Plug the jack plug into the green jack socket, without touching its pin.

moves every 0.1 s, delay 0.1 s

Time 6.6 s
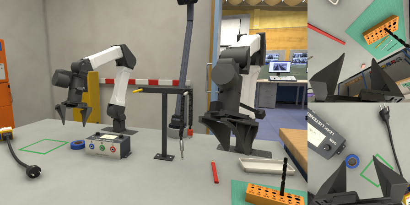C510 R421563453493592462419473448075 L557563387481592466535474410075

hold
R501500498499499501500 L499500501501499501500
R503499495497496502500 L499499502504496501500
R507499491494492505500 L497498505507492503500
R512498486491487507497 L495497506511488505496
R515497483489485509500 L494496507513486506500
R515496481488484510500 L493495507514485506500
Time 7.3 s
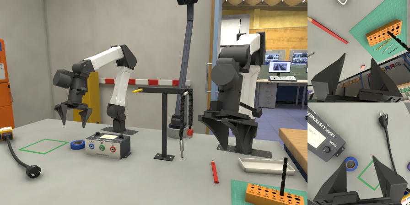C510 R423562450492589456426465443072 L556562389481594472544483412071

R516496481488484510500 L493496508515485506500
R517495481487483509500 L493496508515485506497
R517495482487483509500 L494496508515484506500
R517496483488483510497 L494495508515484507500
R517496483488483510500 L494495507515484507500
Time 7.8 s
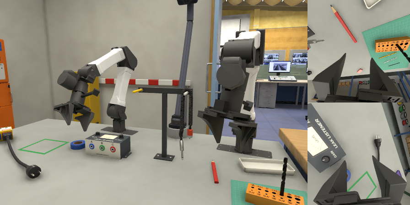C510 R430561441493578438449444435072 L553561393477597489565507424068

R517496482488483510497 L493495507515485506497
R518496482488483509500 L493495507515485506500
R518498482488483509500 L493495507515485506500
R518501483489484509500 L494495506514484506500
R518502483490484509500 L494494506514484506496
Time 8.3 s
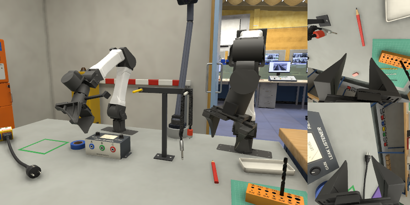C510 R437558432500563422477424439068 L551559397468595506580530447065

R519501483490483509500 L494494506515484507500
R518501483489483509497 L493494506515485507500
R518501484489483509500 L493493505515484506500
R519502485490483509500 L493493506515484506497
R519501485490483509500 L494493506515484506500
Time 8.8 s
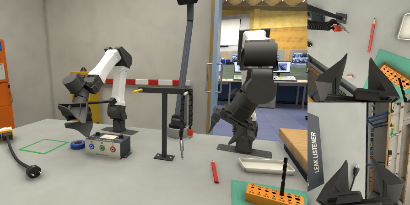C510 R445557423512548413505412452065 L548557400456588517585547478061

R518499483489483509497 L495495507516485506500
R517496482488483509500 L495496510517485505500
R517493481487483510500 L495494512518484504495
R517492481487483510500 L495492513518484504500
R516494481487483510500 L495490513517484503497
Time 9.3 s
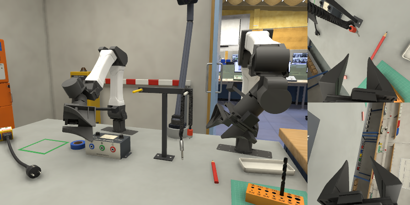C510 R453557416529536411529408472062 L546553403443579524582556511053

R516496482487483510500 L495488513516484503500
R517497482488483510497 L495486514515484503500
R518496482488483510500 L496485513515484503500
R517496482488483510500 L496486512516484502495
R517496482488483509500 L496486512516484502500
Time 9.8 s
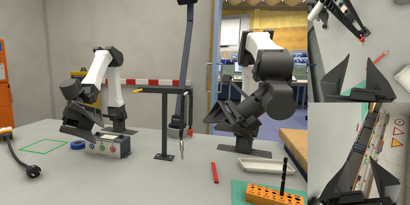C510 R460556408547526416548412500059 L543549408433569527572552546050

R517497482487483509500 L497485512516485503497
R517497483488483509500 L498485512516485503500
R517497484488484509497 L497485512516484503500
R514497486490487508500 L497485512516484503500
R511500491494490506500 L498485511516484503495
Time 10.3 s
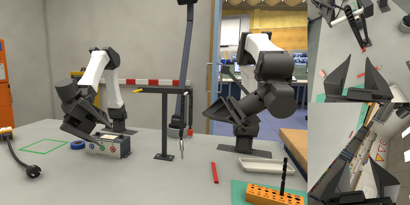C510 R468554400565519426557423531056 L542543413425560526556538574042

R507502495497493503500 L498487509516485502500
L498487510515485502500
L497489509513487502500
L498492506509491502500
L498495503505495502500
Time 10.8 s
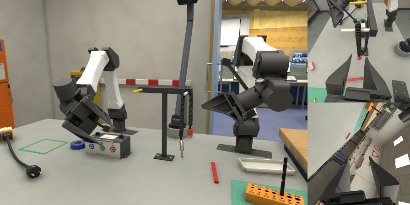C510 R470554398570518431558429540056 L541537417417552520535519592037

hold
L500498501501498501500
L500499500
hold
hold
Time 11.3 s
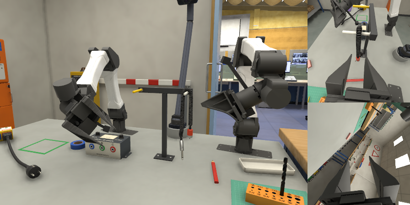C510 R470554398570518431558429540056 L540536418416551519531515594037

L497499501
L493500502500500501497
L487502504
L481504505499501500497
L478504506
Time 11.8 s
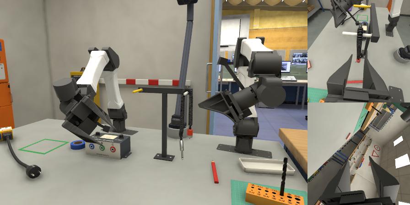C510 R470554398570518431558429540056 L537536419416551519531515594032

L479503506
L483504506
L488504504
L493504502
hold
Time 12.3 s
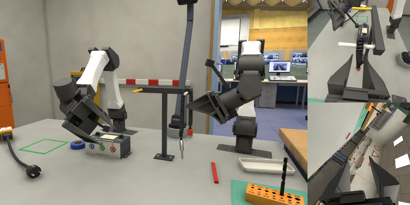C510 R470554398570518431558429540056 L528537420416551520531516594032

hold
L500503501500499499476
hold
hold
hold
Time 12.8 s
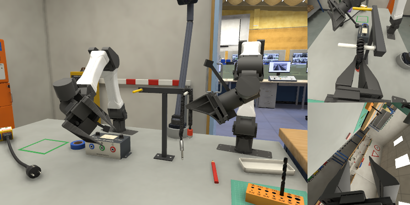C510 R470554398570518431558429540056 L528537421416551519531515594012

hold
L500502501499500499495
hold
hold
hold
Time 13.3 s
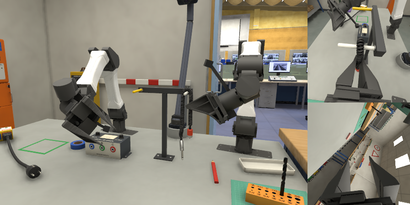C510 R470554398570518431558429540056 L528537421416551520531515594012

hold
hold
R505502498498497501500 L505498499
R508501496494496502500 L509492498500499499500
R512501492489493503500 L511480496500498498500
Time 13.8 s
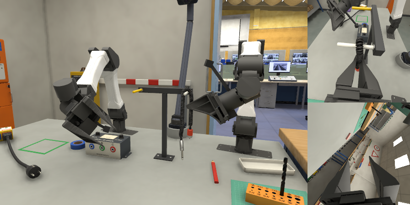C510 R471554397570517431558430542056 L529537421416551519531515594012

R515500489485492503497 L510470494500498499500
R516500487482491504500 L503462496500498499500
R517499486481490505500 L494459500501498499500
R517499485481490505500 L486456501501497499504
R518499486481490505500 L482455502501498499500
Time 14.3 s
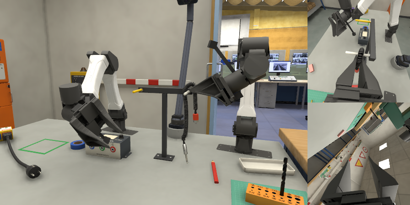C510 R477553392578505437555447565053 L530522419417553517528512595012

R518500486481491505500 L485456498
R518500486481491505497 L491461492500499500500
R518501487481490505500 L493472486
R519501487481490505500 L492480482
R519502488481490505500 L490488477
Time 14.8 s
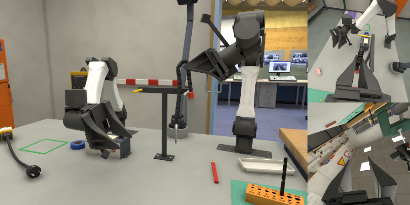C510 R485552385586493449548475584050 L524505416417554516526512596012

R519502488482490505500 L489493472500499501500
R518502488482491505500 L488495468499499501500
R518502489481491505497 L487495464498499502500
R518503489481491505500 L485494459
R517504490483491505500 L485495457497499502500
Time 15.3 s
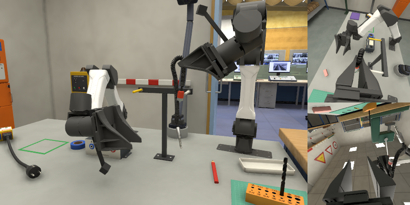C510 R493551379592486464537505593047 L519504401417554515525511596012

R514504492487493504500 L484495458
R510504495491495503500 L483495461497500502500
R506505498495497502500 L484496463
R503505499 L487497467498499502500
R502505500498498501500 L489498472
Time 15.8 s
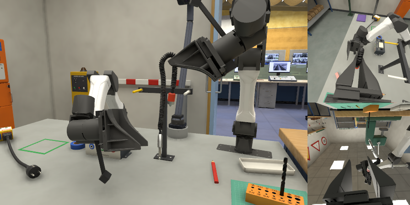C510 R497551376595485473530521593047 L511503382416553512523515596012

L491498477499499501500
L493498479
L495499484500499501500
L496499488
L498499492
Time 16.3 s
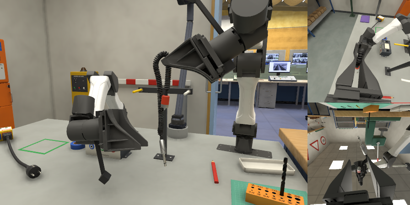C510 R497551376595485473529522593047 L507503373416553511523517596012

L499499494
hold
hold
L500498498
hold
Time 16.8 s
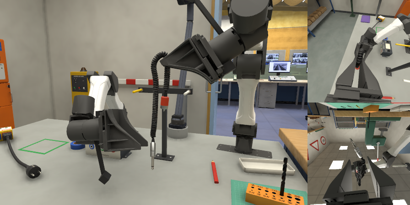C510 R497551376595485473529522593047 L506503372416553511523517596012

hold
hold
hold
hold
hold
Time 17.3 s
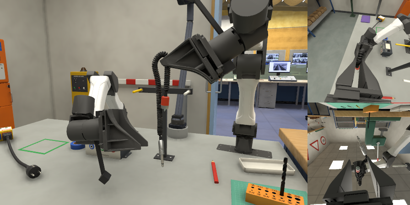C510 R497551376595485473529522593047 L506503372416553510522517596012

hold
hold
hold
hold
hold
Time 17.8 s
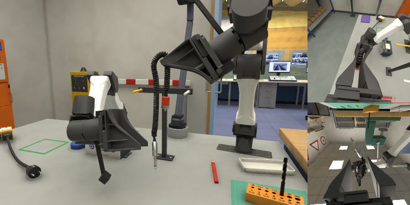C510 R497551376595485474529522593047 L506503372416553510522517596012

hold
hold
hold
hold
hold
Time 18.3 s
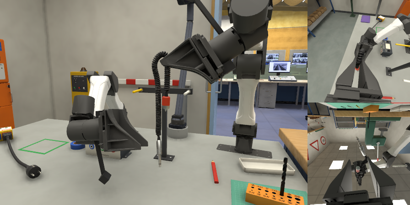C510 R497551376595485474529522593047 L506503372416553510522517596012

hold
hold
hold
hold
hold
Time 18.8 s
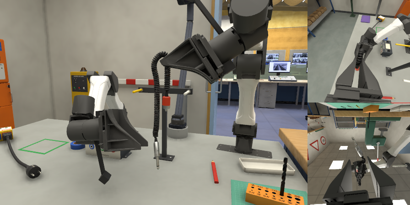C510 R497551376595485474529522593047 L506503372416553510522517596012

hold
hold
hold
hold
hold
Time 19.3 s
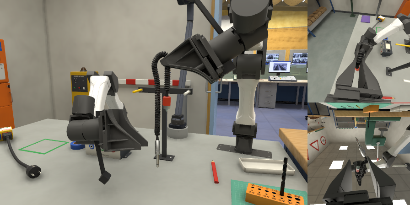C510 R497551376595485474529522593047 L506503372416553510522517596012

hold
hold
hold
hold
hold
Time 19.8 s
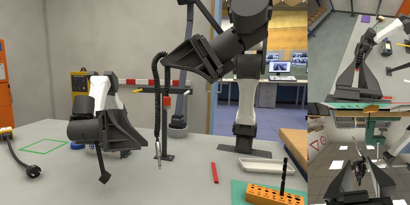C510 R497551376595485474529522593047 L506503372416553510522517596012

hold
hold
hold
hold
hold
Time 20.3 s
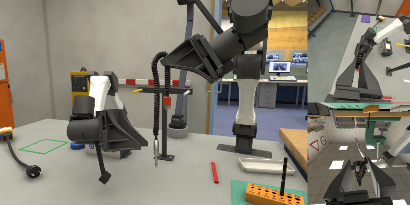C510 R497551376595485474529522593047 L506503372416553510522517596012

hold
hold
hold
hold
hold
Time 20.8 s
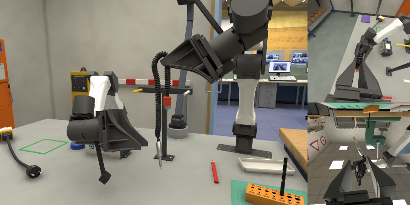C510 R497551376595485474529522593047 L506503372416553510522517596012

hold
hold
hold
hold
hold
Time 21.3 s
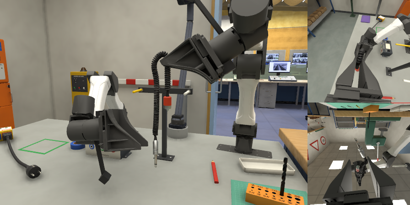C510 R497551376595485474529522593047 L506503372416553510522517596012

hold
hold
hold
R506506500500498499500
R510508499500498498496
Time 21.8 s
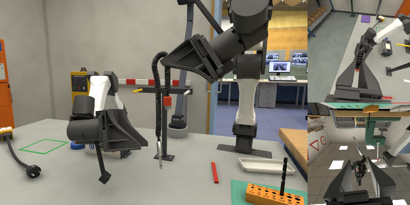C510 R497551376595485474529522593047 L506503372416553510522517596012

R516510499499497498500
R521509499498497499495
R523500497497498499500
R521492495
R515493494
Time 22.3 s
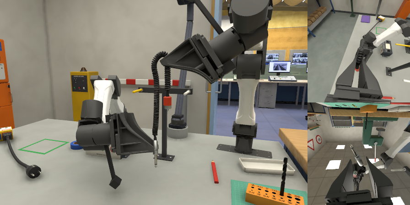C510 R505552376596483478525524594040 L506503372416553510522517596012

R510497495500501500500
R506496496
hold
hold
R502493497498501499460
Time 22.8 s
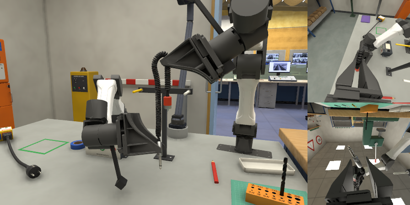C510 R508552375596483478525523594040 L506503372416553510522517596012

hold
hold
hold
hold
hold
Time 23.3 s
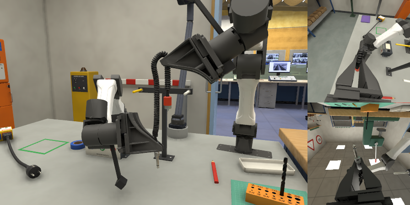C510 R508552375596483478526524594012 L506503372416553510522517596012

hold
hold
hold
hold
hold
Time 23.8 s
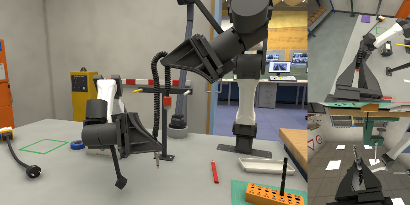C510 R508552375596483478526524594012 L506503372416553510522517596012

hold
hold
hold
hold
R502495499499500500500 L500500498
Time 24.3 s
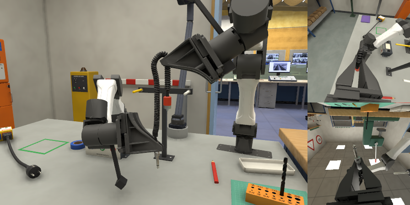C510 R508552375596483478526524594012 L506503372416553510522517596012

R499496500502501500500 L501508498501500500500
R495498502505503502500 L502519497501500499500
R490500507510505504500 L505534497501501498500
R483499510514507505500 L507542498499503498500
R477498512516509505500 L508546500498503498500
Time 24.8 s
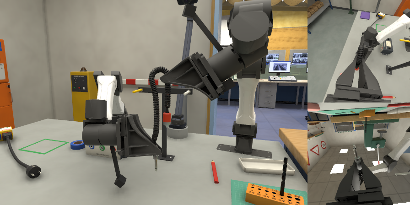C510 R506555377596490473528514595012 L507515370418555514524512596012

R475498512516510506500 L508545500498503498500
R475501512516510506500 L508547499498504498500
R476503513517510507500 L508550497498504498500
R477505514517510507500 L506557497500504497500
R477504514517509507500 L504562498502503496500
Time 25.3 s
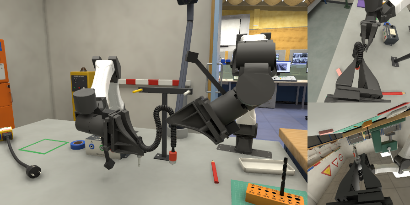C510 R495559383591510460541489590012 L510538370421558518530512594012

R476503513517509506500 L499560501502503496500
R475503513517509507500 L492554504502503496500
R475499510515509507500 L483545507501503496500
R476495508513509507500 L475539512501503497500
R475493508513509507500 L469537514502503497500
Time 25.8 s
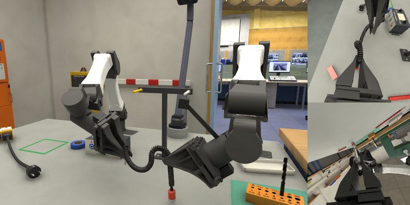C510 R484566391583534456555465576012 L506562371425563523535509593012

R476494509514509506500 L470536513503503496500
R476495508514509503500 L476533510
R477496509515510500500 L482527507502501496518
R477499509515511499500 L490518504
R478503510516511498500 L496510501501500498522
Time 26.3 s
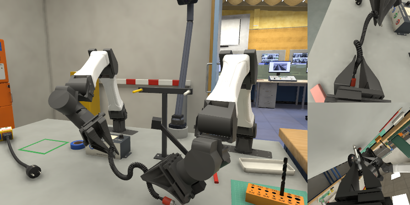C510 R474568397575550457566449555012 L494574376428564527539505592027

R477505512517511498500 L500504499501500500500
R477507512518510498500 L503501498502500503500
R478511513519510498500 L508493497505500507500
R478514513519511498500 L514487494507500510500
R478514514520511498500 L520483492509500513500
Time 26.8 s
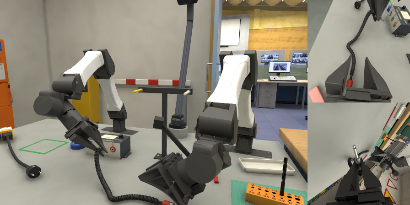C510 R464571403570560460571435527012 L496571375425559529539505592038

R477513514520511497500 L521479492510500515500
R478512514519511497500 L517481493508500514500
R479511514519511498500 L511485494505500511500
R480510514519511498500 L506491496
R482510515518510498500
